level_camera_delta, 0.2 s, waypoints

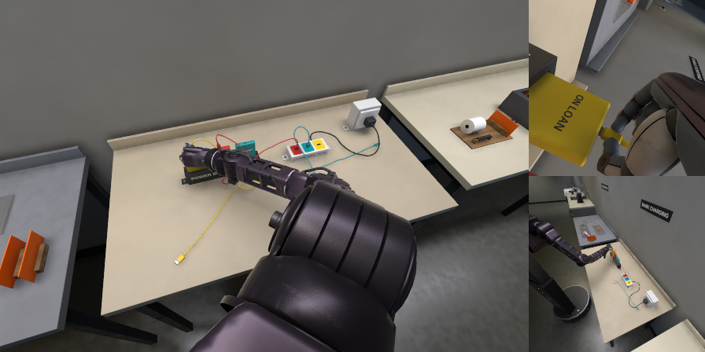R -231 579 540, -38 32 87, -92 -5 -38, 2, tips 15 27 91, 16 46 92, 5 38 52, -9 36 46, -18 35 43. Base. Head -61 53. Camera 718, 0 80 61, 100 0 0

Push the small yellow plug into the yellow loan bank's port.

R501508501500500500498t504525482i507476476m500500500r500500500l500500500 B500500500 E501500
